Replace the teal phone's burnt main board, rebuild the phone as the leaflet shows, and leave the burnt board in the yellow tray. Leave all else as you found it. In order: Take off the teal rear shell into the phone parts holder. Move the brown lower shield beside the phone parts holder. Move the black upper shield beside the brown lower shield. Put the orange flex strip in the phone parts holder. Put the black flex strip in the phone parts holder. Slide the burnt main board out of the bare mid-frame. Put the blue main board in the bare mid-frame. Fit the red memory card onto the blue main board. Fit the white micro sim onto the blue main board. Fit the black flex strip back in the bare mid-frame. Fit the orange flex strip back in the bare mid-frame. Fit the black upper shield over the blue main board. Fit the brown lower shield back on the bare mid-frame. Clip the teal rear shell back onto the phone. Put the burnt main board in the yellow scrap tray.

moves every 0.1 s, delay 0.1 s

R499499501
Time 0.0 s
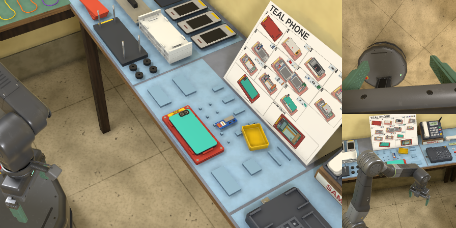C550 R420738382500600500475500403110e371625439

R502499506500501500500
R505500514500503500496
R510500525500506500500
R514499537500508500493
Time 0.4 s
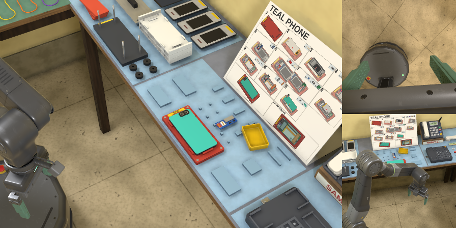C550 R423738388500600500470500404110e371624441

R518499545500510499500
R519499548501511499496
R519499547501511499500
R519500548501511500497
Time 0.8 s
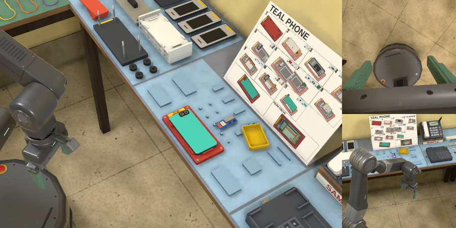C550 R431738408500600500456500410100e370623449

R520500548501511500500
R520499548501510499497
R519499548501510499500
R519500548501511499497
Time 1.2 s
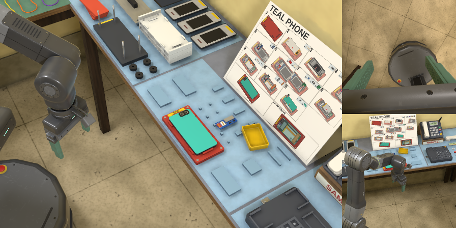C550 R440738429501600501442501419094e371623456

R520500548501511499500
R520499547501511499497
R520499547501511500500
R519500548501511500497
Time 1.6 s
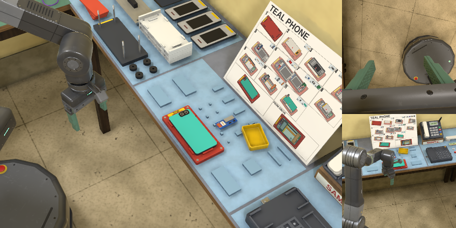C550 R448738447501600501431501428088e374623461

R520500548501511499500
R520500547501511499500
R518499545501510499500
R517499541501509499497
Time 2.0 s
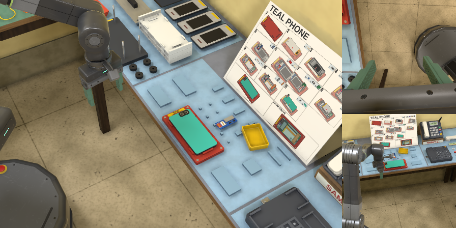C550 R457738470502600501419502442085e380626470

R513499531501507499500
R509500521501505500500
R504499512501503500500
hold
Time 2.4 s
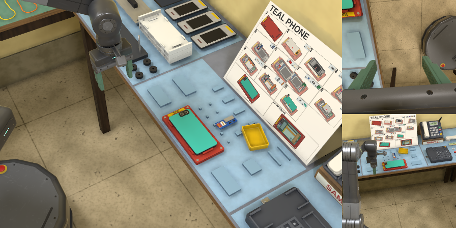C550 R462738481502600501414503449082e384628474

hold
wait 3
R499499499
hold
hold
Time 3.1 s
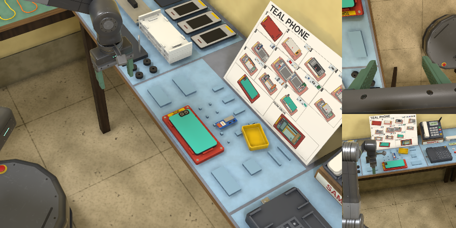C550 R462738481502600501414503449082e384628474

B501500500
B509500500
R499500499 B522501500
B536502500
R502501499500500500500 B548502500
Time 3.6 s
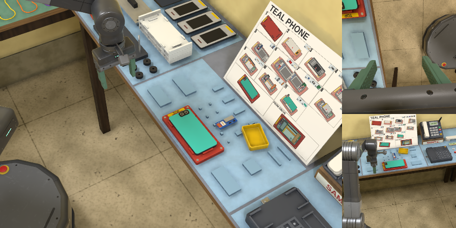C550 R465738480503600501414503449082e388628473

B556502500
B559503500
B559503500
B555502500
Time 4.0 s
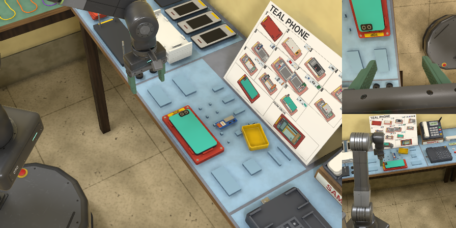C550 R489738475503600501414503449082e410628468

B546502500
B535502500
B521501500
hold
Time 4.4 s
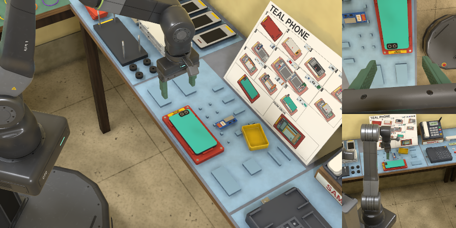C550 R509738471503600501414503449082e430628464

hold
hold
hold
hold
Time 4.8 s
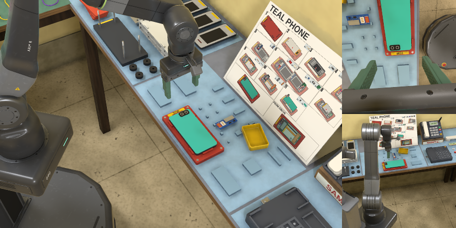C550 R510738470503600501414503449082e432628464

hold
hold
R499505499
R500512499
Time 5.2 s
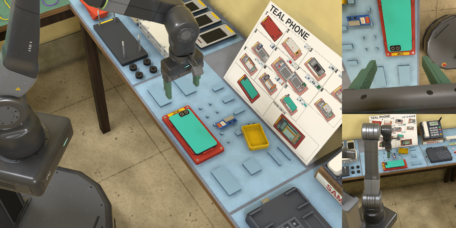C550 R510738470503600501414503449082e432628464

R500519499
R500522499
R499519499
R499513499
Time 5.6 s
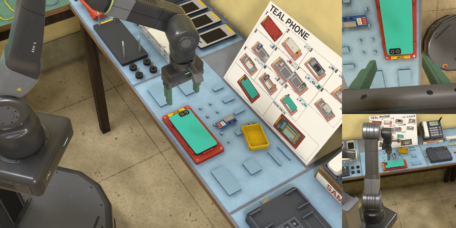C550 R511746470503600501414503449082e436630465

R499505500
R499501500
hold
hold
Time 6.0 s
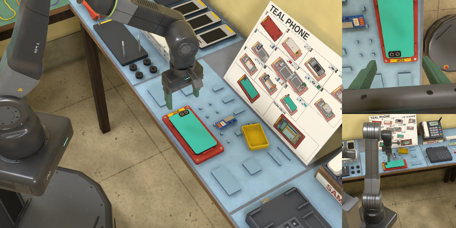C550 R511749470503600501414503449082e438631465

R502507494501500499500
R505516487
R508526479501501498500
R510532475501501497500
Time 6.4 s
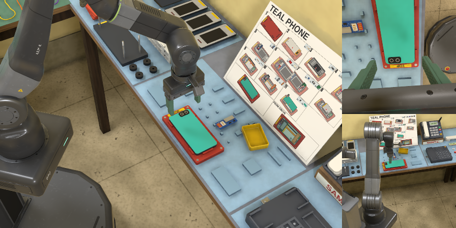C550 R513756465504600503414505450082e443634464

R510532476501500498500
R508527481501500498500
R504519489
R500512496
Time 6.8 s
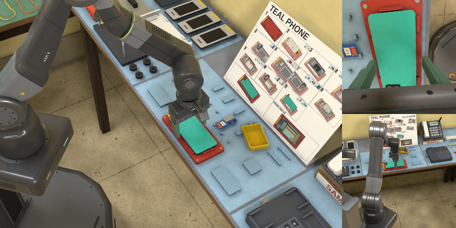C550 R517768457507600504414508450082e453639461

R499505500
hold
hold
R502500502
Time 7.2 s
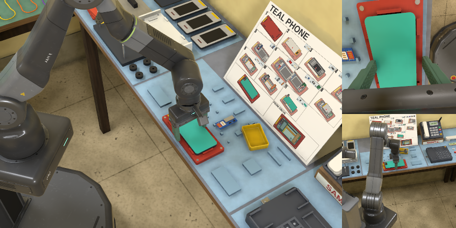C550 R517770457507600504414508450082e453640461

R504499503
R503500503
hold
hold
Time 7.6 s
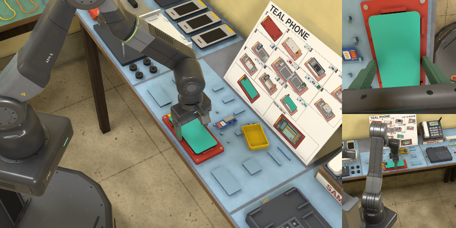C550 R518770458507600504414508450082e454641462

R499498499500500500484
hold
hold
hold
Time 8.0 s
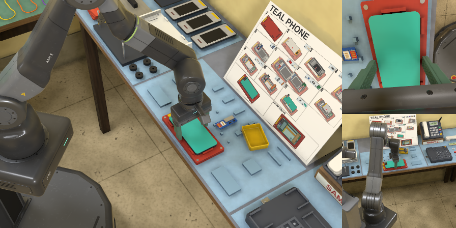C550 R518769458507600504414508450075e454641462

hold
R499500500
hold
R497500499
R496500498
hold
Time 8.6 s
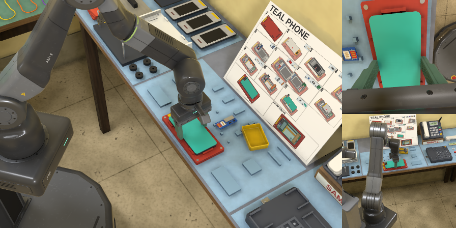C550 R518769458507600504414508450075e454640462

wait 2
R498500499500500500506
R499499500501500499508
R499498500502500498500
R499498500502500498510
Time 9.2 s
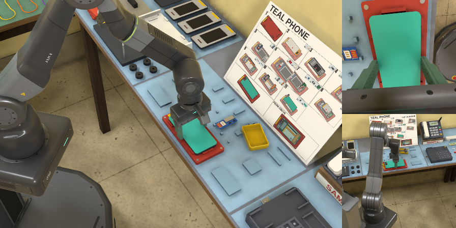C550 R518769458509599505414510450075e453640462

R500499500501500498505
R500499500499500500500
R499499500497500506500
R499499500494500510500
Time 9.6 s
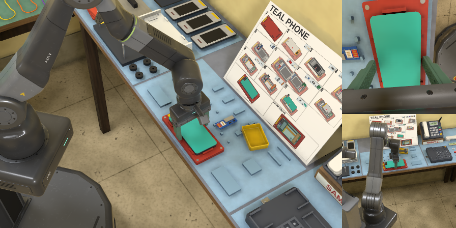C550 R518769458508600505414510450080e453640462

R500499499
R499499499498500502500
hold
R499499500
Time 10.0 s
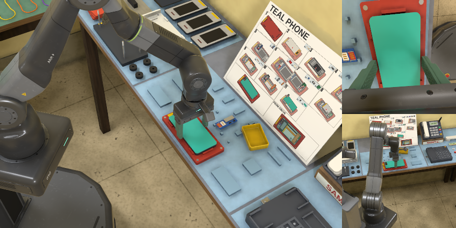C550 R518769458500600500414500450080e456642463

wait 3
R499500500501500500497
R499500500501500500496
hold
hold
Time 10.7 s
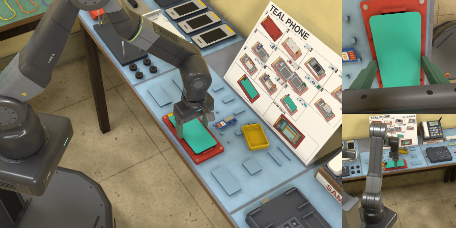C550 R518769458500600500414500449080e456642463

R499499500500500500497
hold
hold
R499499500500500500496
R499499500500500500509
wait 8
R499494501
R500490498
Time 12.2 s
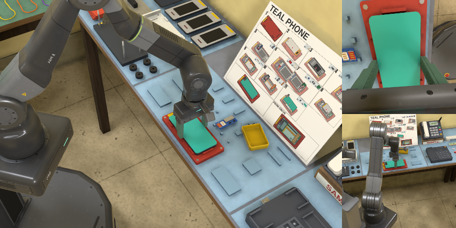C550 R518769458500600500414500449076e456642463

R505488488
R512489475
R519492462
R523495455
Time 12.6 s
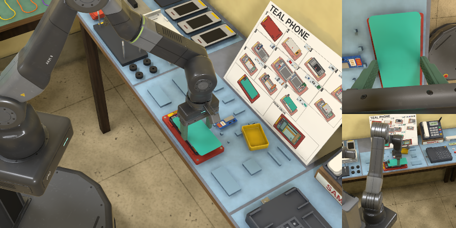C550 R522764451500600500414500449076e455641460

R525497452
R524499452
R522503455
R521507459
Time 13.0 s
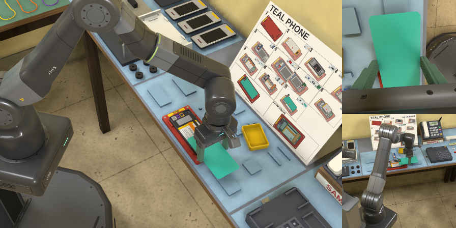C550 R533764430500600501414500449076e462647450

R518512465
R514515471
R508515483
R503513494499500499510
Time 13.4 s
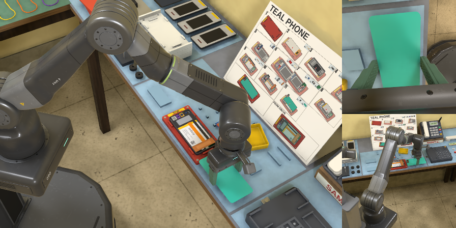C550 R540770416500600501414500450076e470655441

R500507499
R499502500
hold
hold
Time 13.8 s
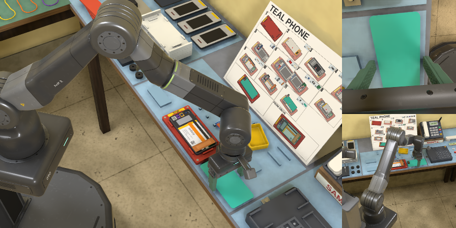C550 R541773415500600500414500449086e472657441

hold
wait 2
R499492501
R498485503499500499489
R494480511494500496500
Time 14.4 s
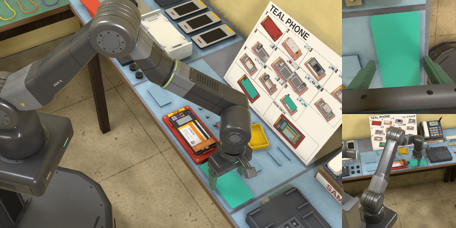C550 R541770416500600500414500449086e471657441

R489479521488500493472
R484484531483500491500
R481492535480501489477
R482498535481500488500
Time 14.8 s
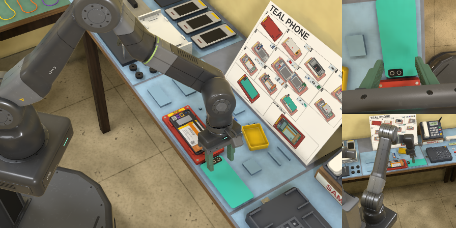C550 R536763426511597480414499450047e463647450

R484500533483499489493
R487502526487500491500
R491503518491500494500
R495502508495500497500
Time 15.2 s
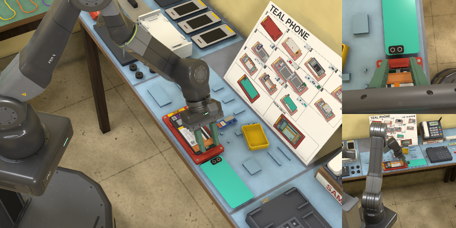C550 R529764440525587457414500449037e457643464

R498500502
hold
hold
hold
hold
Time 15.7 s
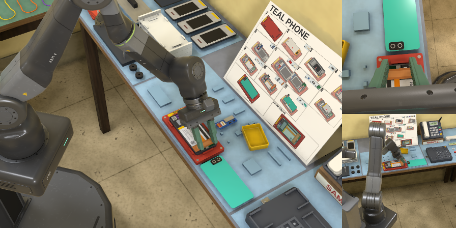C550 R529764440526586456414500449037e457643465

R499499498
hold
hold
hold
R499502500
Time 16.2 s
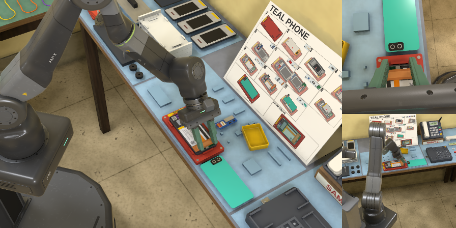C550 R529764440526586456414500449037e457643465

R499506500
R499507500
R499506500
R499505500
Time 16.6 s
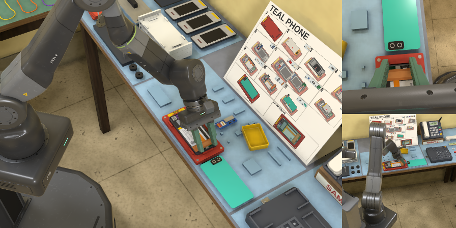C550 R529767440526586456414500449037e458644465

R499504500
R498502501504500502500
R497501503508500504500
R496500504508500504500
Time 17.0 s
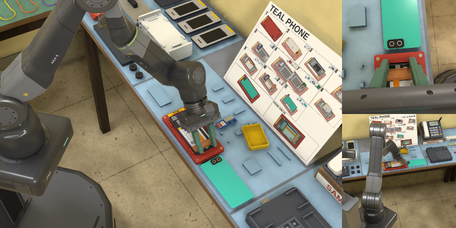C550 R529768440524588459414500449037e459645465

R495500506505500503500
hold
hold
R500500500501500500500
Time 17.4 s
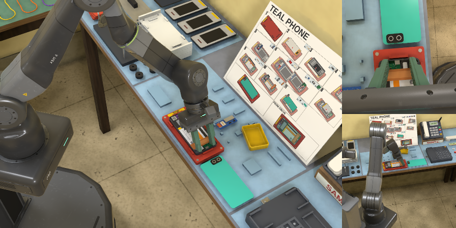C550 R528769442521591464414500449037e458644464

hold
hold
hold
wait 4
R499493500500498500500
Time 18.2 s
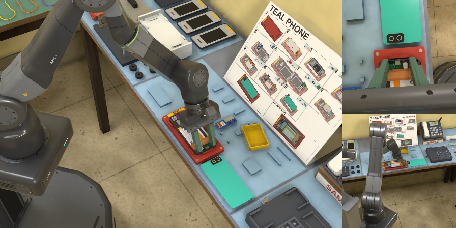C550 R528769442521591465414500449037e458644464

R498487500501495501500
R496489500502486502500
R495496500504477503497
R495499501505471504500
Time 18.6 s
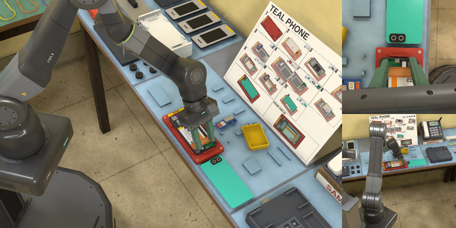C550 R527765442524593470423500437037e455641463

R494499501505468506500
R493499501504466507500
R494499502503465507500
R494500502502465507500
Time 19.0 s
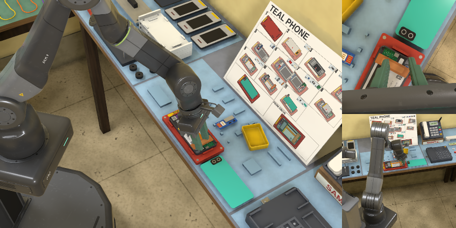C550 R525765443525596489461500408034e452639459

R494500502502466508497
R493499501500466508500
R493499501499466508500
R493499501499468507500
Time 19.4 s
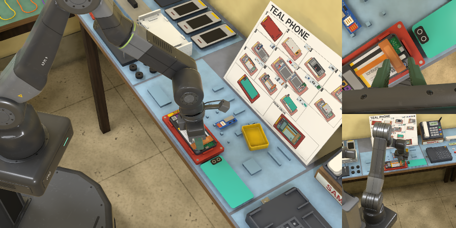C550 R523766444516599502512500401031e452639455

R495500501498472506500
R496499501498479504500
R497499501499486503500
R498499500499493502500
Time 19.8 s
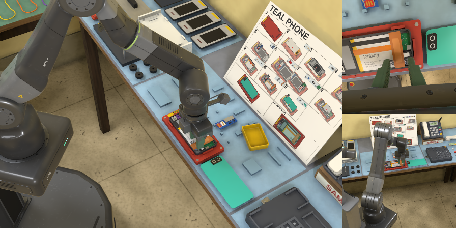C550 R521765444507600504549500413031e454640455

hold
hold
R499504500
R499509499
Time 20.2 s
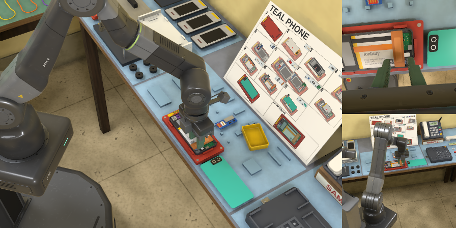C550 R521766444506600503551500414031e455640455

R499510499
R499507499
R499503500
hold
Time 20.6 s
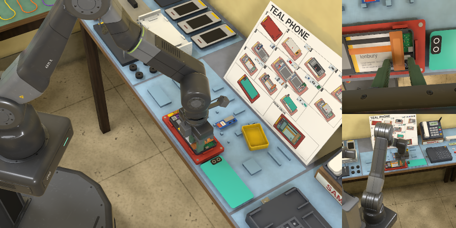C550 R521769444506600504550500414031e457642455

R499501500500500499497
hold
hold
hold
